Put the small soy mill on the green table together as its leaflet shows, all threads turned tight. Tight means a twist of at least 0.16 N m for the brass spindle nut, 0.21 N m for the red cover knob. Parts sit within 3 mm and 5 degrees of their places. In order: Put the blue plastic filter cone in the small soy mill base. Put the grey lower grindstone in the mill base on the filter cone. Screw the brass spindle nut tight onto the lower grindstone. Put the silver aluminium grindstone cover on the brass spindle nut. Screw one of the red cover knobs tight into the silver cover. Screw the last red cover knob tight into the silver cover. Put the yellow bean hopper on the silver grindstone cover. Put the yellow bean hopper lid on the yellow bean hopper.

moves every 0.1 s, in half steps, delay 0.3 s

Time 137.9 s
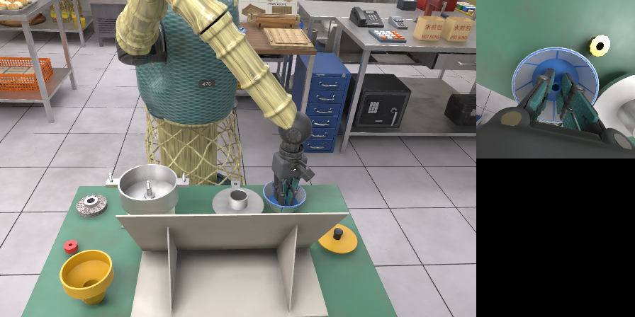C534 R541673457500600500406500467016e458531481

R437394478e405448517
R432394477e403450519
R424400477e401456520
R415408474e398464521
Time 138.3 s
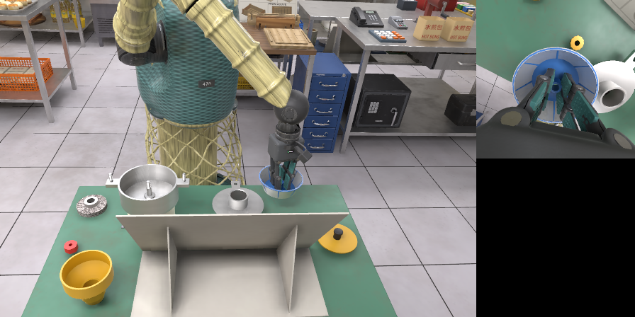C534 R534653455501600500406500467016e442519485

R402424467e395472520
R395438465e395480518
R388452463e394488516
R382466463e396496515
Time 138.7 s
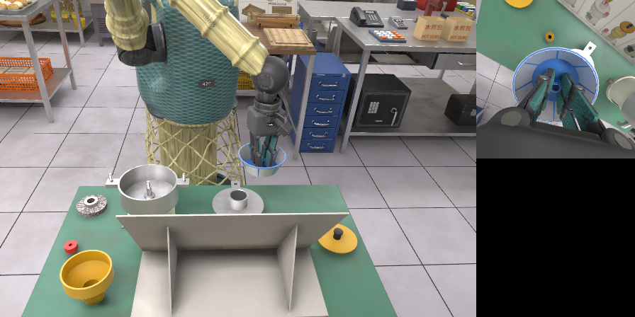C534 R517632450501600500406501466016e419511490

R379478462e398502515
R377486461e400508514
R377494461e402514515
R379498460e407518516
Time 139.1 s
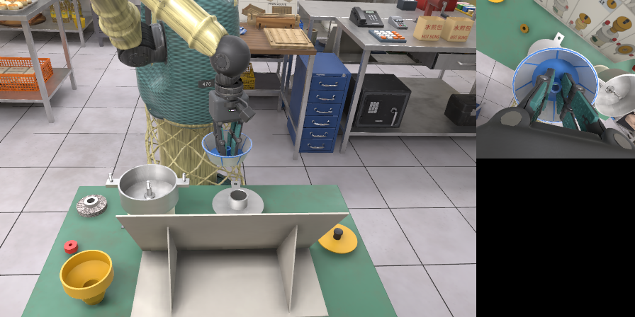C534 R492623442501600500406501466016e396510493

R382502463e412520514
R393506466e424520513
R426522477e453518504
R463534488e482514495
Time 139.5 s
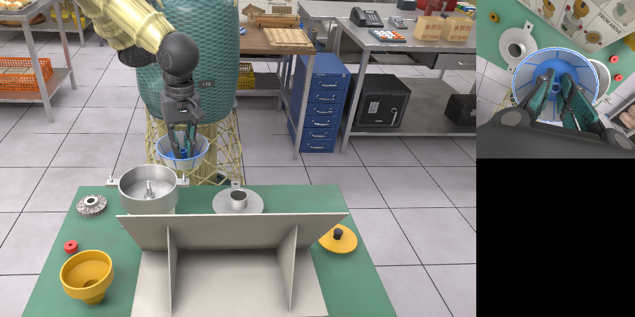C534 R466621433501600500406501466016e375514497

R488526495e498506494
Re501502497
hold
hold
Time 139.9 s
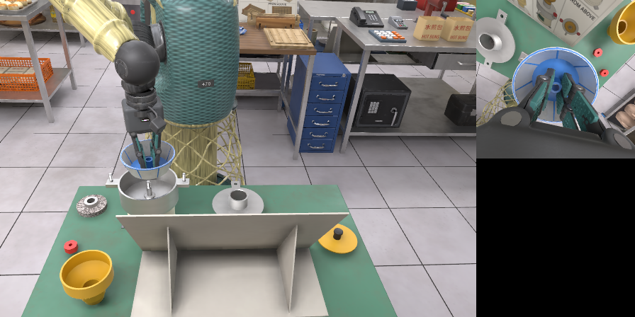C534 R453626429500600500406500466016e368517496

hold
hold
hold
R495512512
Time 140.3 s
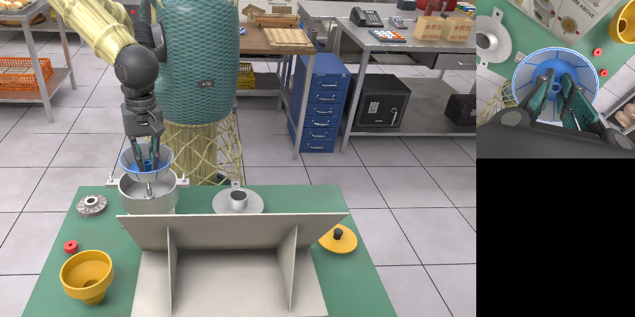C534 R453627429500600500406500466016e368517496

R491528518
R493536513
R497536505e502512487
R501538502e504512484
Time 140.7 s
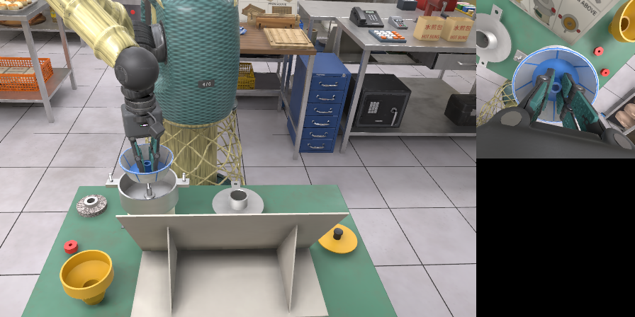C534 R452630431500600500406500467016e368517497

R500534500e506510486
R500520500e503506491
hold
hold
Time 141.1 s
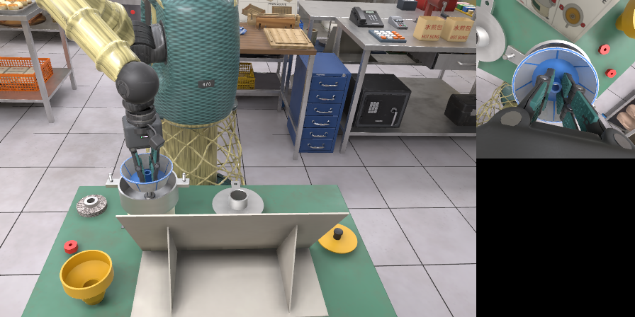C534 R451638432500600500406500466016e369519494

hold
R501516502
R501532502
R502538499
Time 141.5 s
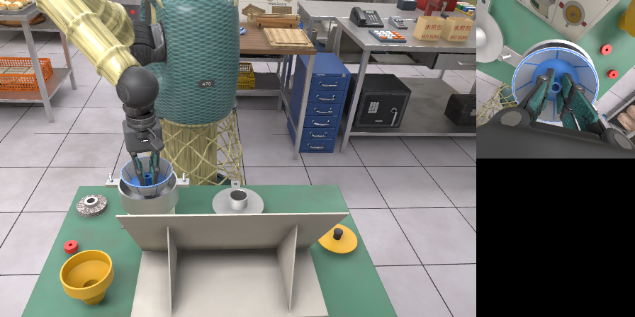C534 R451638432500600500406500467016e369519493

R500532500
R501522502
R501516502e501508491
R500510500e498508494
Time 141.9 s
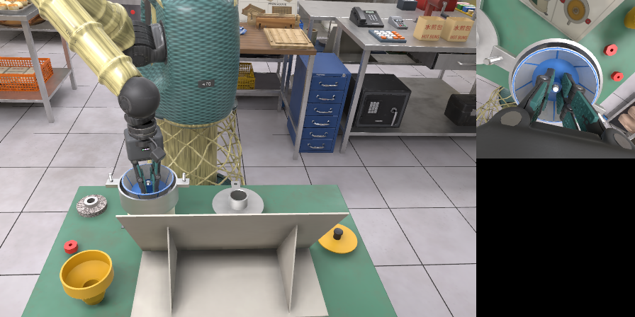C534 R451646431500600500406500467016e371521490

hold
hold
hold
R500504500500500500516
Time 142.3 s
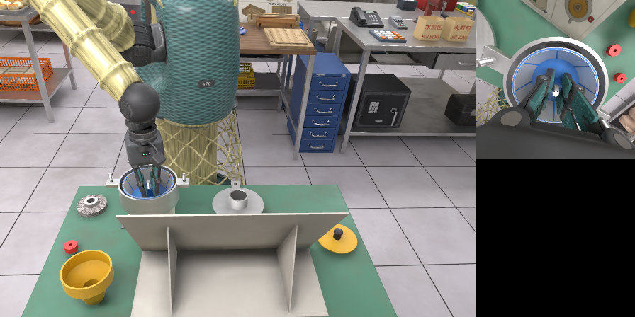C534 R451647432500600500406500466016e371522489

hold
hold
hold
hold
hold
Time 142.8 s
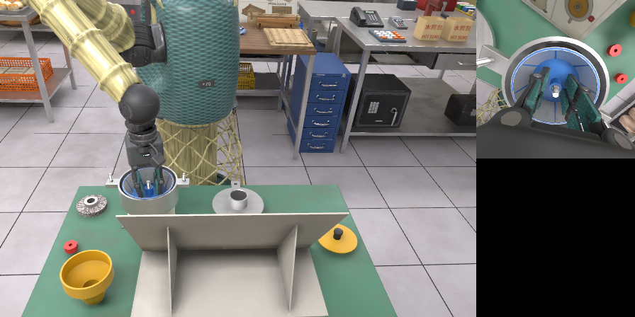C534 R451648432500600500406500466032e371522489

hold
R501470502
R501438502
R501410502e480476536
R497400503501500502505e473478540
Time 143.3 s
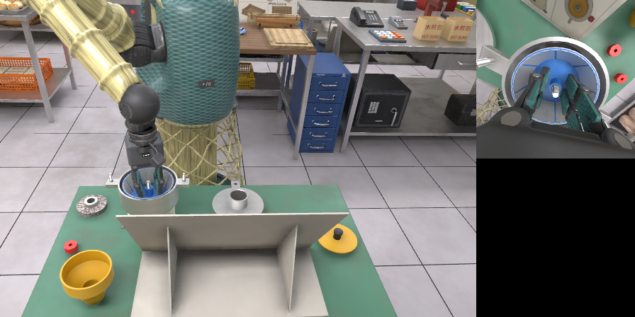C534 R451648432500600500406500466032e371521490

R469412509
R437438519500500500510
R408472528
R394502535502500499506e404522555
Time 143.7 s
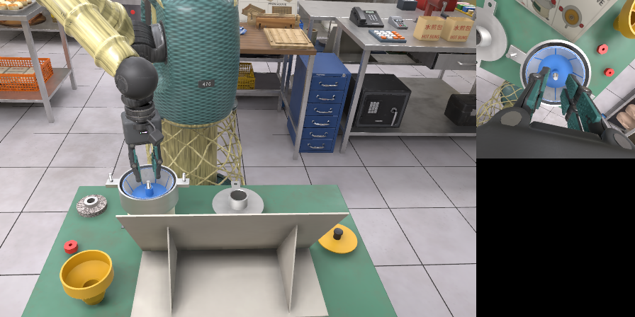C534 R450628432500600500406500466036e364516500

R392522535503500501500e403532551
R394532535501500502506e411536550
R400546535e420540546
R409562532e431542536
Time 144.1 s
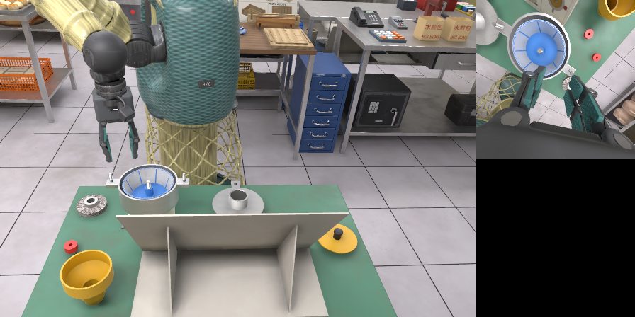C534 R430624439501600500406501466048e344520512

R432584523e455540510
R456602514e477536486
R479606506e498530465
R493598504501500502503e510526457
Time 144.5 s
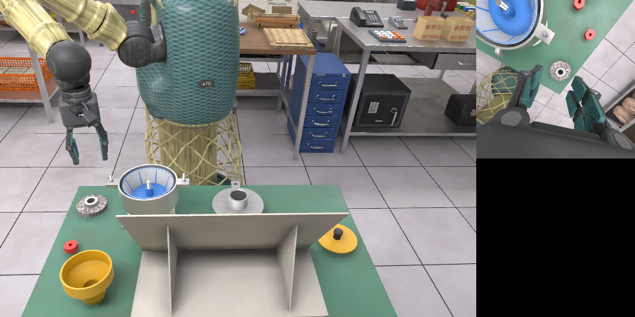C534 R410635445501600500406501466054e328530520

R501576504e513518460
R501554502e510514472
R501526502e504508486
Re501504497
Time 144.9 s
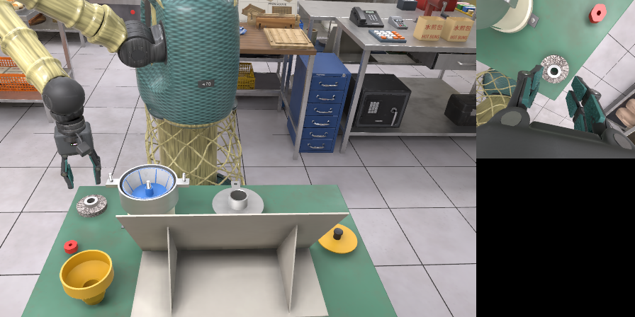C534 R406657447500600501406500466057e329535512

hold
hold
hold
hold
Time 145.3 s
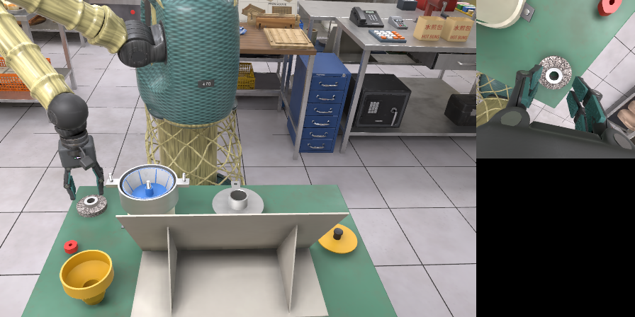C534 R405662447500600500406500466057e329536510

R506524498
R510546497e517514466
R508548498e513516469
R502534499e507512481
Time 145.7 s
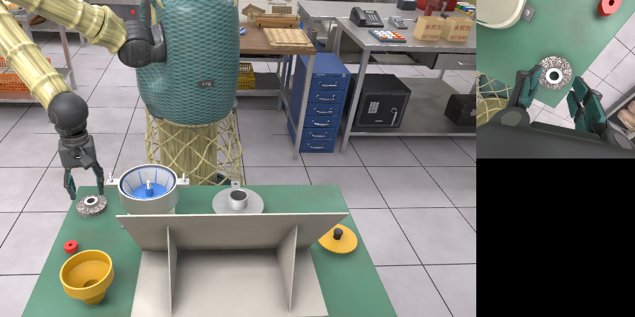C534 R406664447500600500406500466057e330537509

R501514502e501506491
Re499502498
hold
R501500502500500500460
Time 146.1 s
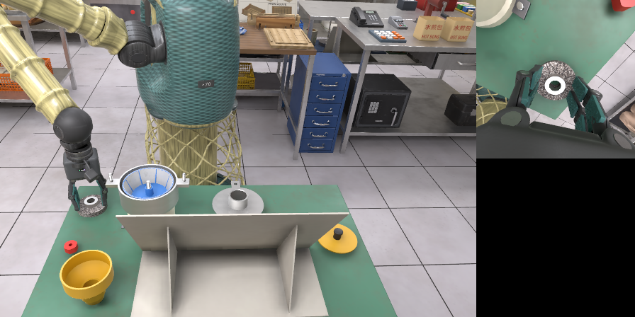C534 R407672446500600500406500466057e332539504

R501500502500500500460
R500500500500500500460
R500498500500500500464
hold
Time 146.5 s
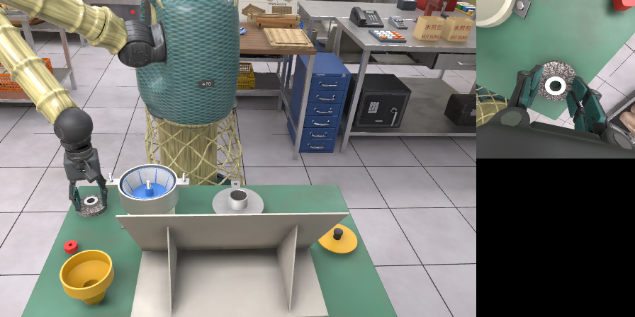C534 R407672446500600500406500466036e332539504

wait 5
R503498501
hold
hold
hold
R500464500e493488519
R502426499e485476540
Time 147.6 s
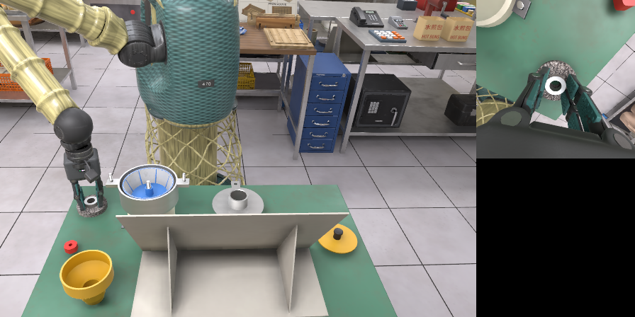C534 R407672446500600500406500466033e332539504

R503394501e483468553
R503378501e485466559
R508370498e490464555
R515370495e501462546
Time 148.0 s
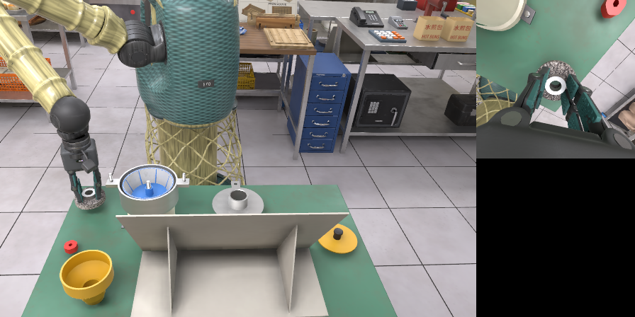C534 R407658446501600500406501466033e330535511

R538380488e524458522
R563392481e547454498
R589416470e573450471
R606440465e588454452
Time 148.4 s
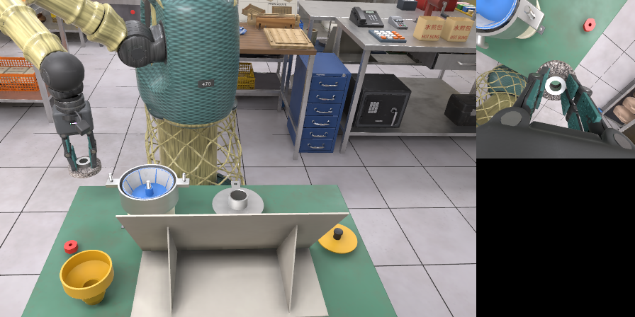C534 R410631445501600500406500466033e330527521

R620462461e599462442
R622480460e605470438
R612506463e598484438
R597526468e584496441
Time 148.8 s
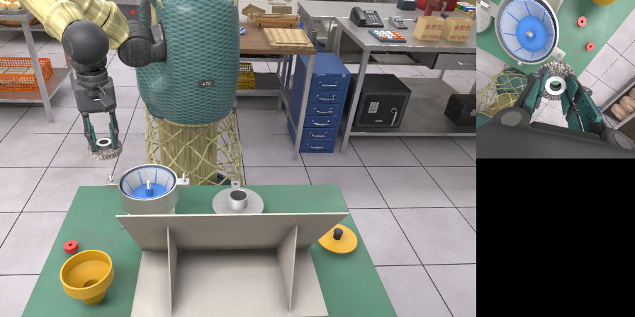C534 R432617438499600501406500466033e349516512

R557544480e551508455
R519548492e519512473
R498532501e501510489
Re497504497
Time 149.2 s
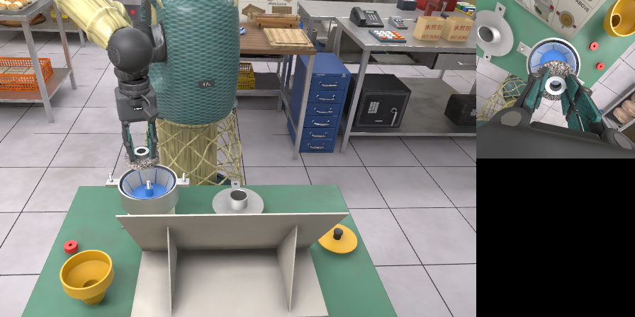C534 R452622431499600501406499466033e367515500

R501500502
hold
hold
hold
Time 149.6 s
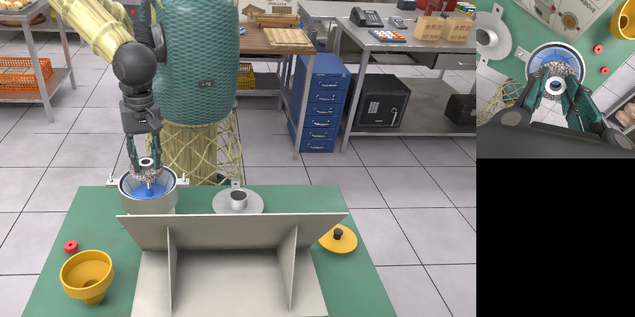C534 R451626431500600500406500466033e367516498

hold
R500514500
R500528500
R500534500
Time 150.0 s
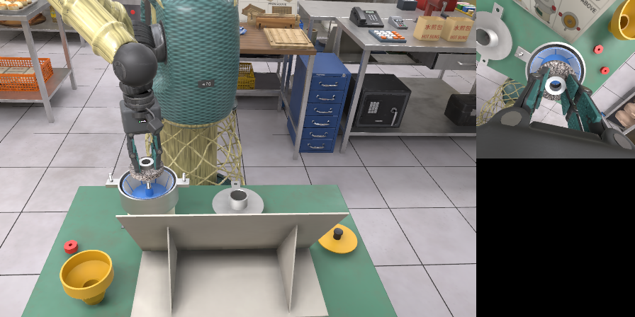C534 R451626431500600500406500466033e367516498

R501530502
R501526502e503510489
R501526502e503510489
R500528500e505510488
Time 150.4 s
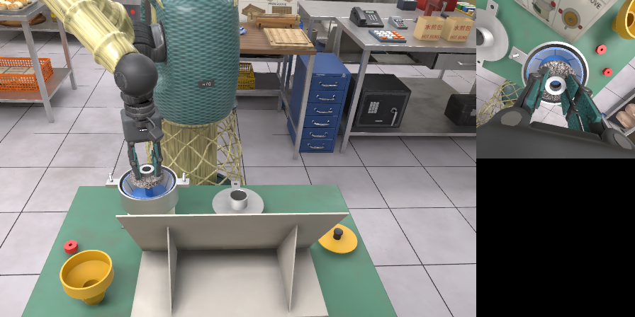C534 R451633431500600501406500466033e369517496

R500528500e507508487
R501526502e507508487
R501526502e507508487
R500526500e507508489
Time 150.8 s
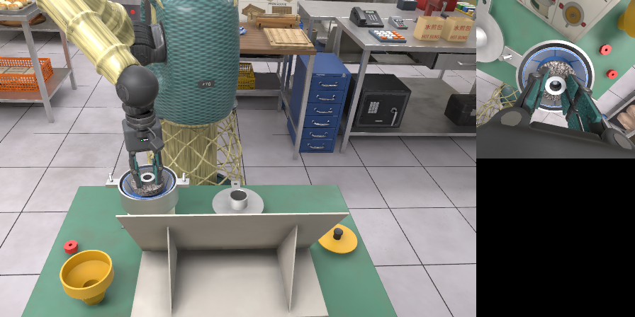C534 R451639431500600501406500466033e370519493

R500520500e506506492
R501510502e503504495
Re501502497
hold
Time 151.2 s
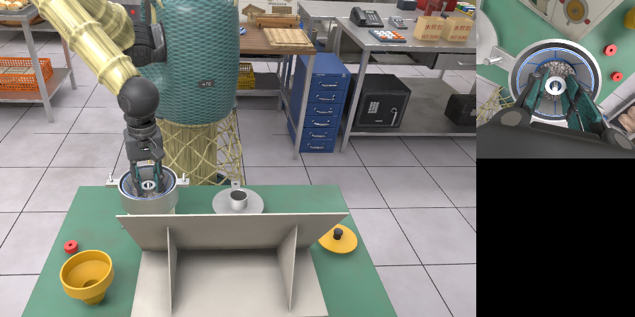C534 R451645431500600501406500466033e371521491

hold
R501504502500500500515
hold
hold
hold
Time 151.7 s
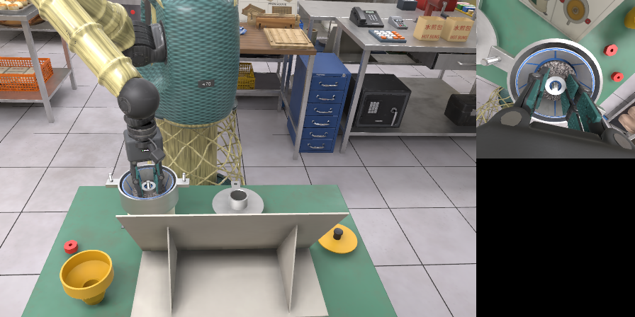C534 R451645431500600500406500466033e371521491

hold
hold
R502468499
R504436499e487482525
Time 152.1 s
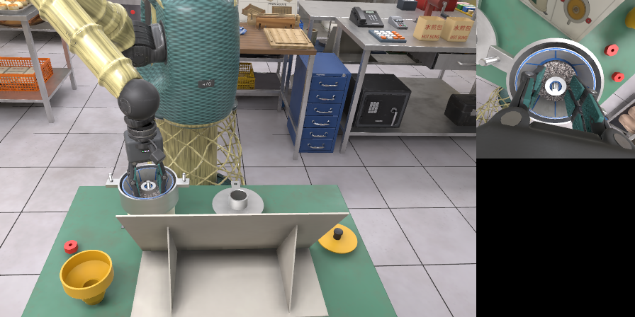C534 R451645432500600500406500466048e371521491

R519412492500492500500e493482523
R538412482500484500500e509486510
R572438463500478500500e544496480
R601472454501476502500e578510453
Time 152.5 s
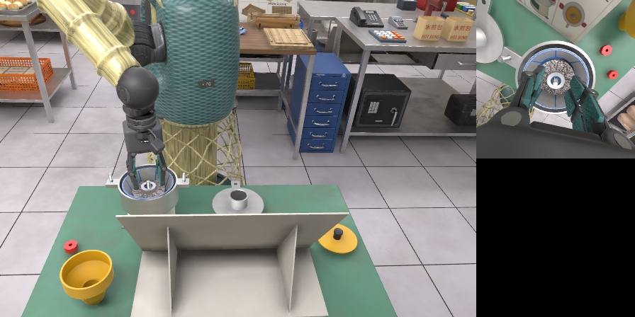C534 R453634431500600500407500464048e369518494

R618502462501472502500
R621520479500470500500
R620534496499472498500e592524453
R618544510499472498500e587528456
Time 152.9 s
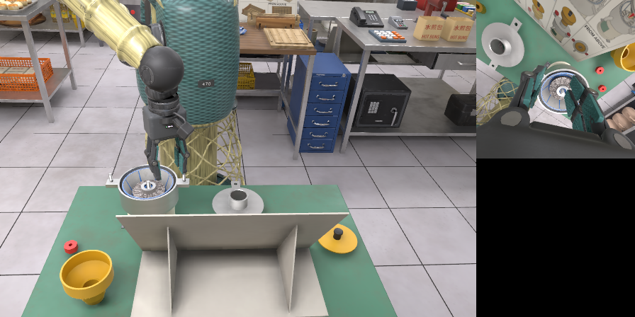C534 R472626423499600501415500448048e384519487

R616552517499472498500e588530460
R612556524499472498500e587530465
R609558529499474498500e589532468
R609562533499474498500e590536472
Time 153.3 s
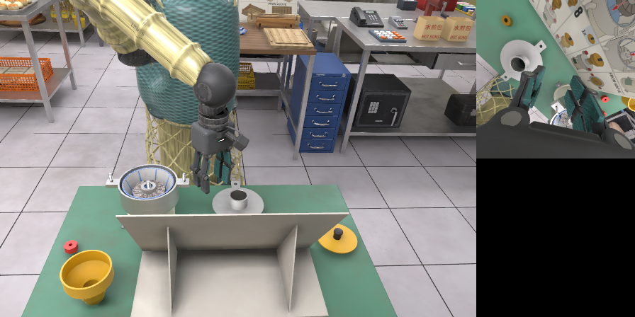C534 R497634423499600501427500431048e404525477

R608564532499474498500e590542474
R604564533499474498500e590544479
R597564531499476498500e585544482
R588564527499476498500e578548482
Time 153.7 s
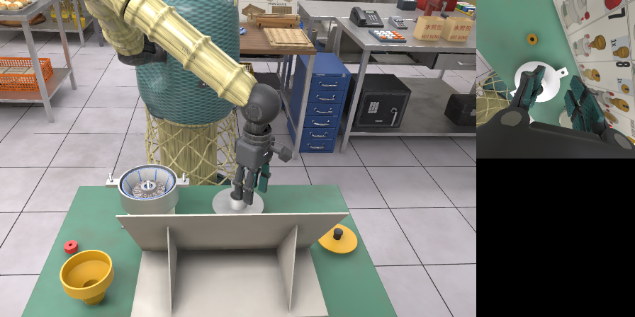C534 R520647430499600501442500418048e424532471

R560558517499482498500e554540485
R528550510499490498500e528528489
R508528504e510516493
R501510502
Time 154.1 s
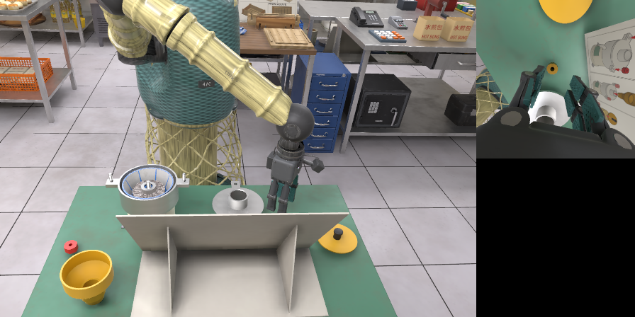C534 R538660435499600501457500410048e440542468

hold
hold
hold
hold
